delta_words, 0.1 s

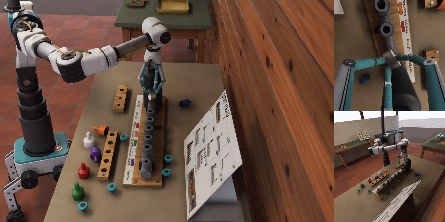R -39 873 1430, 0 100 0, -74 0 68, 18, tips 0 -14 198, 20 10 200, -9 2 196. Base. Camera 1024, 1 56 83, 100 -2 0

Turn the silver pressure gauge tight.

R left 1 near 3 cw 15 close 15t500508497i481491494m507499498 B500500500
